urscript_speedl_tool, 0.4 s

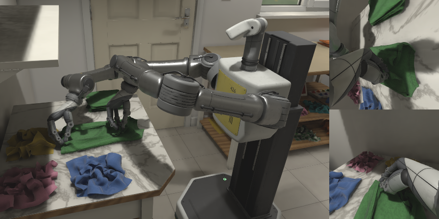R -337 625 863, 27 79 -55, -90 0 -43, 0, tips 18 48 132, 25 62 136, 6 60 134, -11 55 131. L -141 618 959, 14 84 -52, 86 -36 -36, 0, tips 18 -47 133, 25 -60 136, 6 -59 134, -11 -55 131. Base. Camera 1457, 2 49 87, 100 -5 0

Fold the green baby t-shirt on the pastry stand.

speedl(in_tool([-0.006, -0.001, -0.005, 0.00, 0.00, 0.00]), a=5) # right
rq_move(255) # right
set_thumb([0.000, 0.000, 0.000]) # right
set_index([0.000, 0.000, 0.000]) # right
set_middle([0.000, 0.000, 0.000]) # right
set_ring([0.000, 0.000, 0.000]) # right
speedl(in_tool([0.002, -0.003, -0.003, -0.02, -0.01, 0.01]), a=5) # left
rq_move(255) # left
set_thumb([0.000, 0.000, 0.000]) # left
set_index([0.000, 0.000, 0.000]) # left
set_middle([0.000, 0.000, 0.000]) # left
set_ring([0.000, 0.000, 0.000]) # left
set_base([0.000, 0.000, 0.000])
